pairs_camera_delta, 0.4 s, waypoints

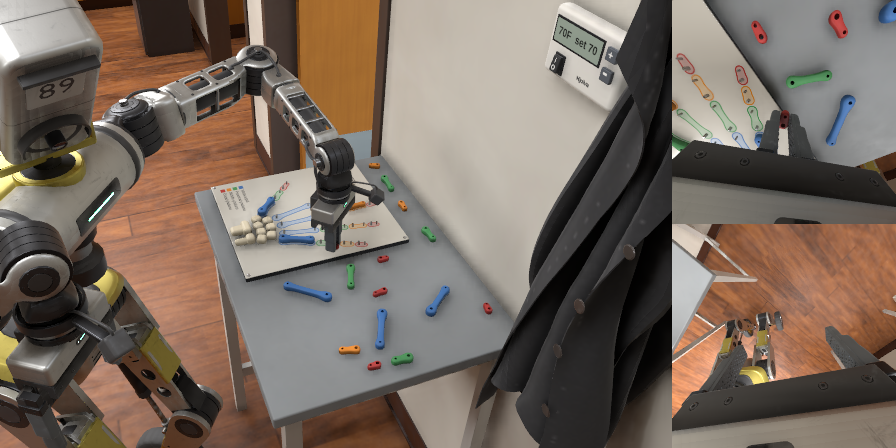R -290 197 728, -1 78 63, -24 61 -76, 110. L -6 38 1303, -2 78 63, -41 56 -71, 13. Base. Camera 910, 1 -78 -63

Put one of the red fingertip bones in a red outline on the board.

R: position x=+0 y=+0 z=+0 | L: position x=+58 y=-22 z=+44 rotation rx=+0.6 ry=-16.4 rz=-13.5 grip=-13 | base forward=-1 left=+0 turn_left=+0.0
